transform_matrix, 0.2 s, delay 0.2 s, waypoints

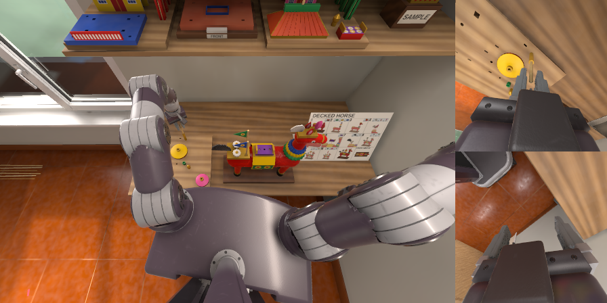R 218 -424 211, 2 -1 -100, 93 -36 2, 94. L 516 363 172, 0 0 -100, 64 -77 0, 21. Base. Camera 5 10 962, 45 8 -89, 17 -99 0
right matrix: 0.359 0.933 0.016 0.218 0.933 -0.359 -0.009 -0.424 -0.003 0.019 -1.000 0.211; gripper: 0.094
left matrix: 0.767 0.642 0.003 0.516 0.642 -0.767 0.001 0.363 0.002 0.001 -1.000 0.172; gripper: 0.021
base: 0.000 0.000 0.000

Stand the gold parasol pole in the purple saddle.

right matrix: 0.359 0.933 0.016 0.218 0.933 -0.359 -0.008 -0.424 -0.002 0.018 -1.000 0.211
left matrix: 0.759 0.651 0.007 0.516 0.651 -0.759 0.004 0.362 0.008 0.001 -1.000 0.140
base: 0.000 0.000 0.001
